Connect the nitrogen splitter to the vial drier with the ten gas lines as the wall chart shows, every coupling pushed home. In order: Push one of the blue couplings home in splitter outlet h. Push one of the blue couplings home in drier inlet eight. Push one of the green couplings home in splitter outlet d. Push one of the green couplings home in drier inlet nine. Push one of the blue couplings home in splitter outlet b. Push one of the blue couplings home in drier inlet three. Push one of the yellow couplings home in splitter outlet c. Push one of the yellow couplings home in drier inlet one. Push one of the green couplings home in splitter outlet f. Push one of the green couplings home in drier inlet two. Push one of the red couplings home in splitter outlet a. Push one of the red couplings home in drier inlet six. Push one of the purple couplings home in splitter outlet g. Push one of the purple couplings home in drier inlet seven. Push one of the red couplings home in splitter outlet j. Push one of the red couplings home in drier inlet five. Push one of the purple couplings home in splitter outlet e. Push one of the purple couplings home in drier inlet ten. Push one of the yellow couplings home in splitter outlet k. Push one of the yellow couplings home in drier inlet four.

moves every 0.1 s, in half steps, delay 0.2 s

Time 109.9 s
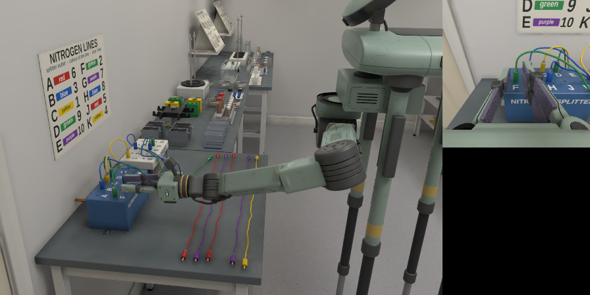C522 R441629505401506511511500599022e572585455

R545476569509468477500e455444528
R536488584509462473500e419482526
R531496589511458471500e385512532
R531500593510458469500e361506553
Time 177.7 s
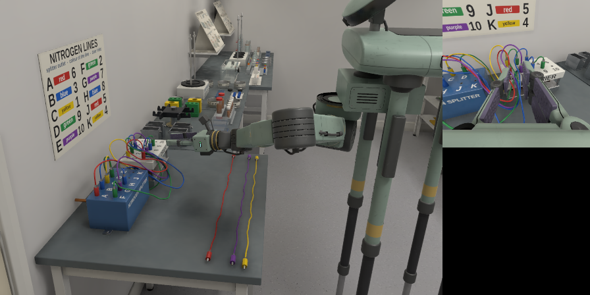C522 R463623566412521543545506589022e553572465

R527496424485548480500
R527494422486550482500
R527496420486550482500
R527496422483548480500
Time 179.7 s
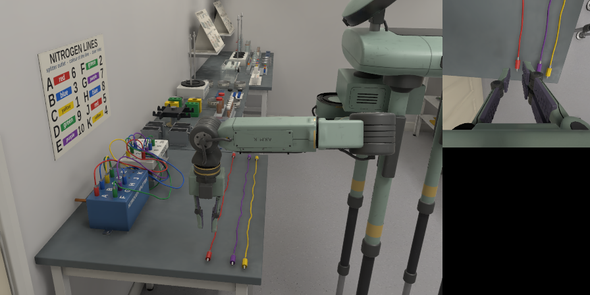C522 R494642470500600503600500492022e583573457

R500532498490506501500
hold
hold
hold
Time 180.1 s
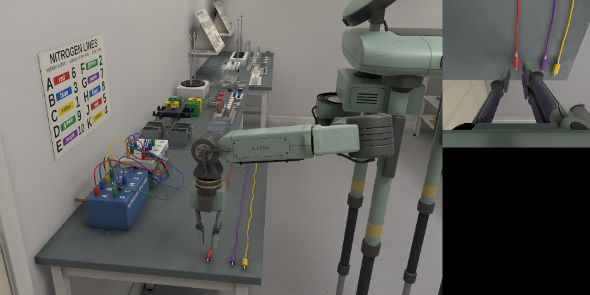C522 R494650469499600495599500487022e582574457

R503526522500498500500
R505554538500496500500
R504560530
R501546512
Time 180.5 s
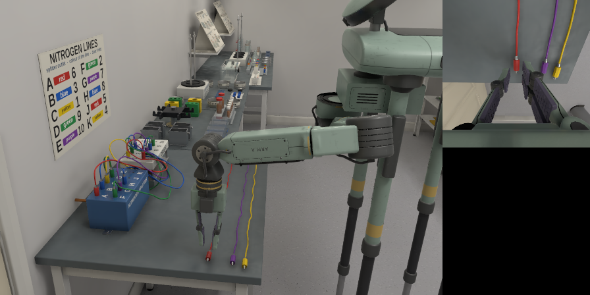C522 R495655473499600495599500489022e581575456

R500528502
R500514500
hold
R500504498500500500478
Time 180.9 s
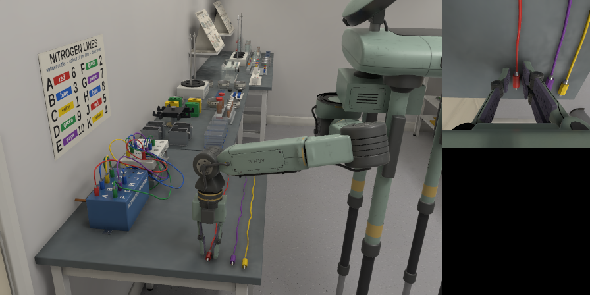C522 R495662475499600495599500489022e580578455

hold
hold
hold
hold
hold
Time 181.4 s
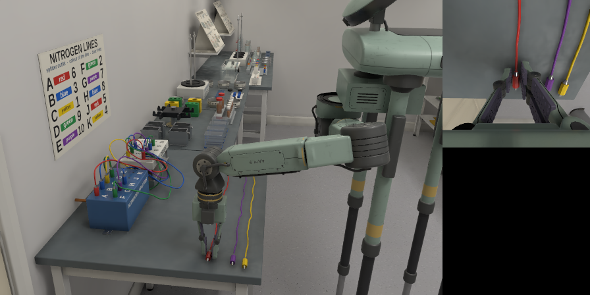C522 R495662475500600495599500489013e580578455

hold
hold
hold
hold
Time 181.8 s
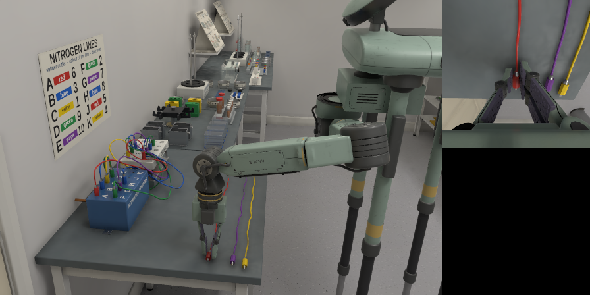C522 R495662475500600495599500489012e580578455

R498482500502496500500
R498458500504494500500
R498430500508490501500
R494410501512484501500
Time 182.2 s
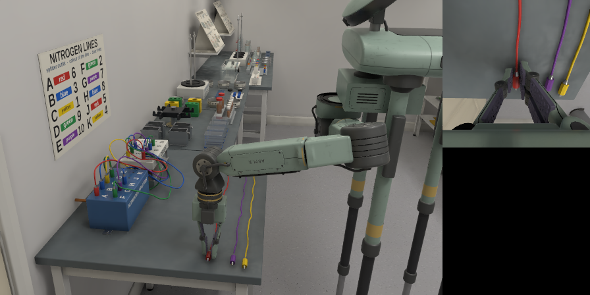C522 R495659475500600496600500491012e580577456

R490394503516480500500e510496501
R487388508520476500500e504500500
R480398520527474503500
R468412536533476506500
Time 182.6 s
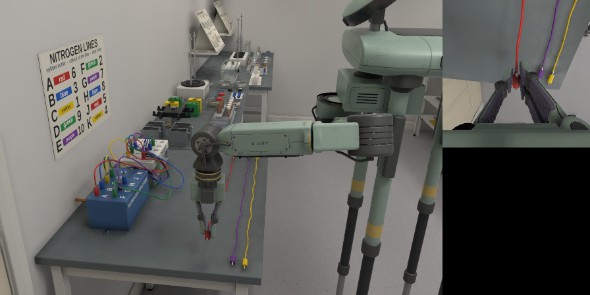C522 R493640475499600505600501503012e583574456

R455436558540478511500
R444456573544478515500
R439472582544480517500
R438476584547482519500
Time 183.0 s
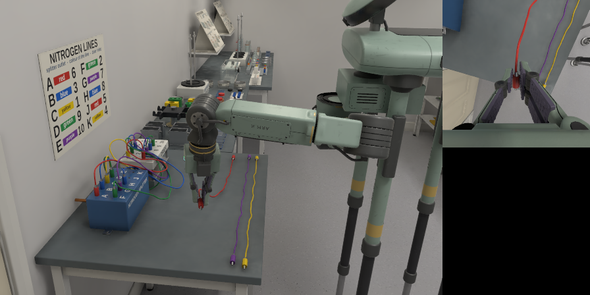C522 R486623485491595529598503521012e580576456

R438478584547482521500
R436476586547480521500
R436476588547480521500
R436476586547480521500e485566494
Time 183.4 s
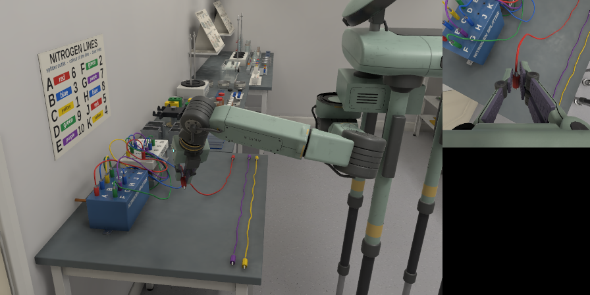C522 R473617502474579556593506536012e576588454

R434476589549480522500e482568498
R435478582547478521500
R434484572541474521500
R438484558535470522500
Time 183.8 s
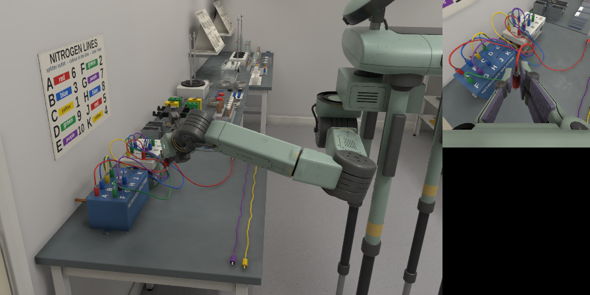C522 R459612521455552573586504550012e572601453

R441494543527464523500
R443500531521462524500e498474498
R447504525519460522500e492418503
R454506522517462520500e474362517
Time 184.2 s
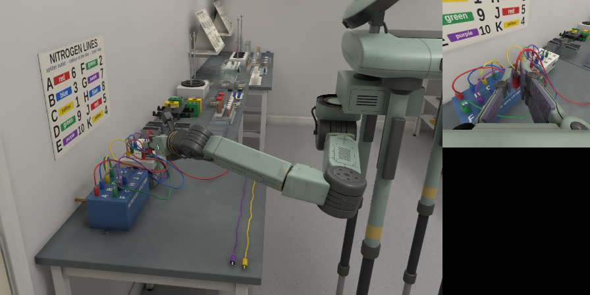C522 R446609532433526569572502570012e569604454

R460510519514462518500
R459518511512456517500e423344564
R468530502507452511500e422412558
R479546496502450504500e426476541
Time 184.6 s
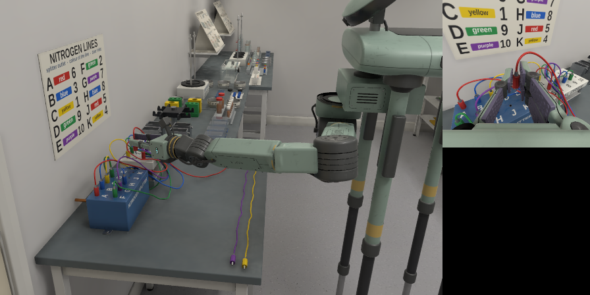C522 R436611537414508550550500587012e559575461

R491558495498456500500e438524520
R498566496498466496500e450554506
R500562498500478496500e464554502
R502552500500488498500e476540501
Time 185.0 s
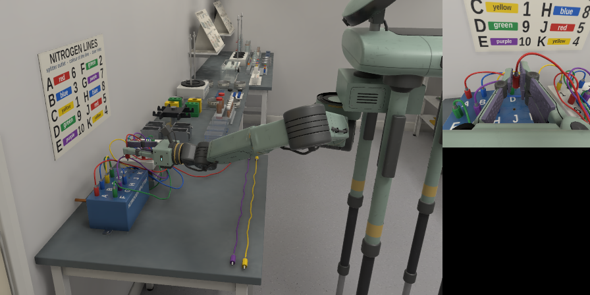C522 R432620536402504520520500598012e546577466

R500532502e484526502
R500514500
R500504500
hold
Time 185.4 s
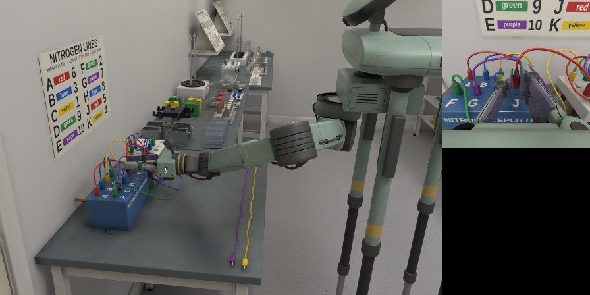C522 R432630536401505512512500599012e543584467

hold
R500506502
R502512502
R500516502
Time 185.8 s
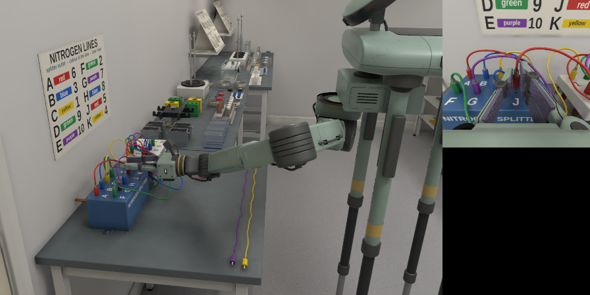C522 R432630536401505512512500599012e543584467

R500518500
R500524500
R500534500
R498544500
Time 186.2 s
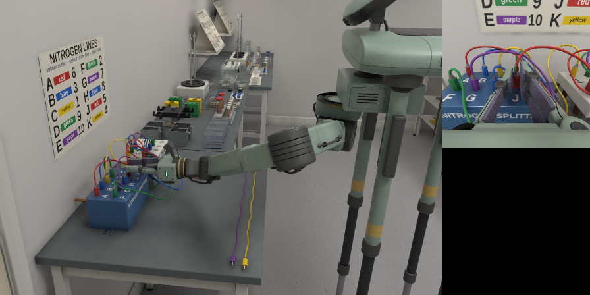C522 R433632536401505512512500599012e542587466

R498552500
R498548500
R498544500
R498526500
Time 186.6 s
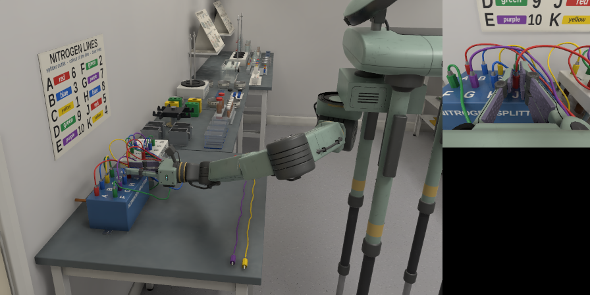C522 R433634536401500512512500599012e541592466

R498508500
R500500502
R500498502
hold
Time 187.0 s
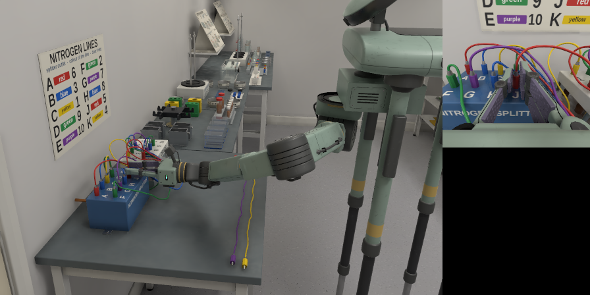C522 R432634536401503512512500599012e542589466

hold
R502498502500500498510
hold
hold
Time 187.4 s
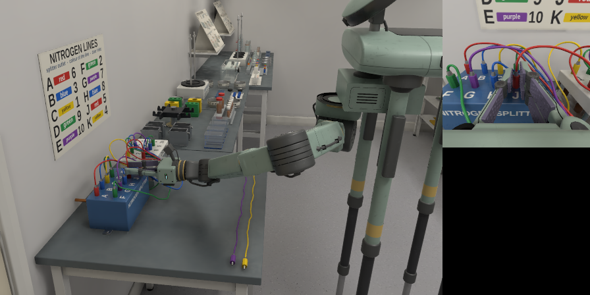C522 R432634536401505512512500599012e542588466

R500498498500500500500
hold
hold
hold
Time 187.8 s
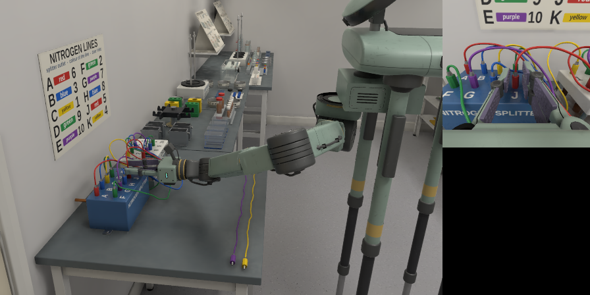C522 R432633536401505512512500599022e542587466

hold
R516500498
R536494498
R554482496
R566472496500498500500e541462487
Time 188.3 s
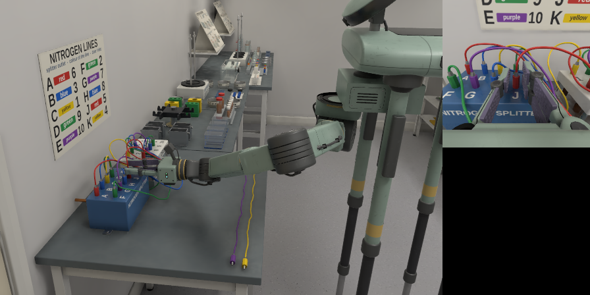C522 R435633536401506512512500599022e544586465

R573464503502494496500
R575458517505486489500e524458501
R565464537508476483500e486478514
R555478552509466477500e436484538
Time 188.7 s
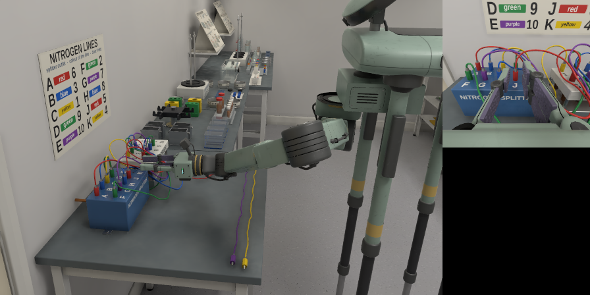C522 R449627536401508509509499600022e552578463

R550488566509460471500
R549494573508456469500
R547496571511456471500e376496606
R547496571511456471500e387498614
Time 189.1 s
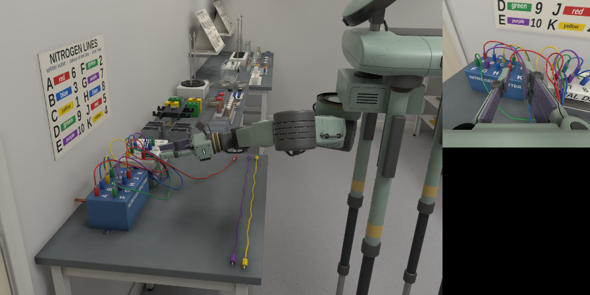C522 R461622547404526486484493598022e534575476

R549496573510456469500e404486626
R549496577512456466500e425470630
R552496580512456468500e449446631
R554498582514458468500e469444625
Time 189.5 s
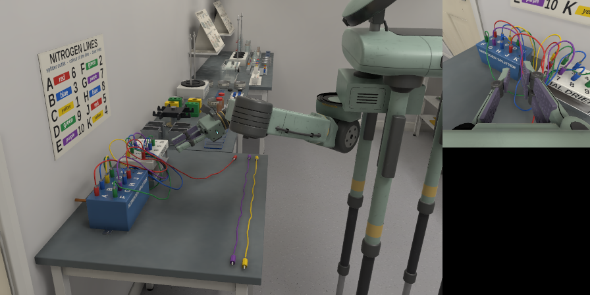C522 R471622562421547461453493588022e515572501

R557504588520464469500e478466605
R560510596527468471500e478494587
R562520599533472472500e483502573
R567526605537476473500e479520563
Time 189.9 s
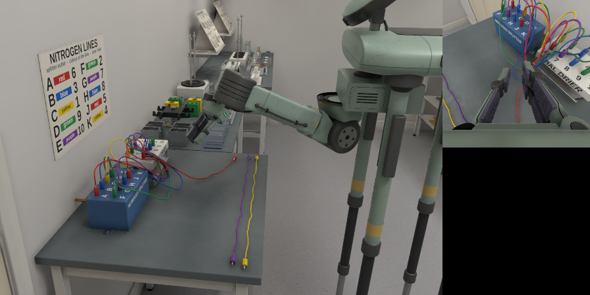C522 R483622579447568449429497570022e509564524

R567528609539478475500e476536555
R567530609539478475500e478542551
R570530610539476475500e479544547
R567530609539476475500e481550541
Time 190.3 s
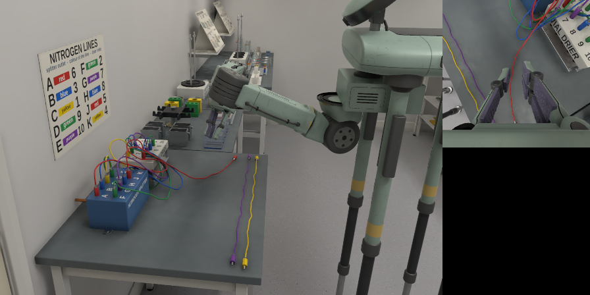C522 R498627602471588462417496555022e505570537

R560538600540478477500e483550528
R550546585538480479500e485554512
R535556556532484484500e487554492
R520564534529488488500
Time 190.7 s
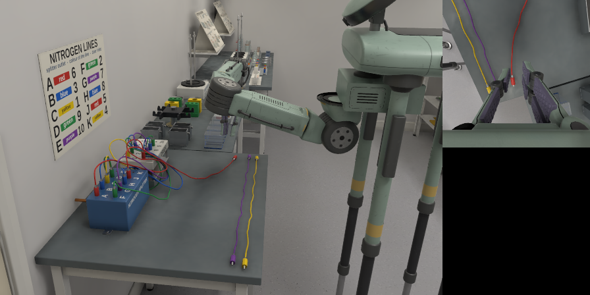C522 R512634624492598485408499539022e501580544

R508562517523490491500
R501554506517492494500
R498532500
R500512498504498500500
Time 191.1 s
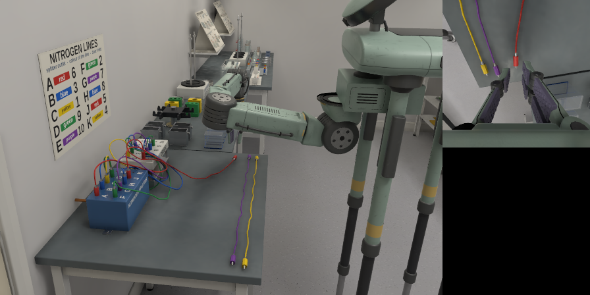C522 R516647631501600502405501530022e499591540

hold
hold
R494528481500508502500
R490554465500512502500
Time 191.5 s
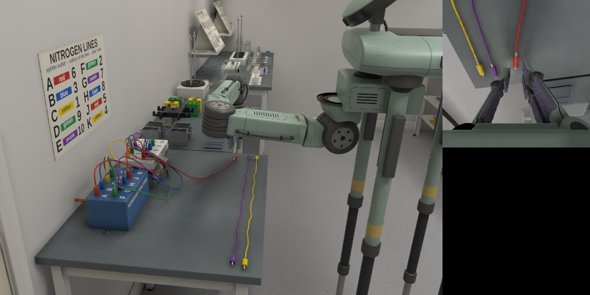C522 R516649630502600505404501529022e499593538

R490560471500508500500e500526470
R497546490
R500528500
R500514500
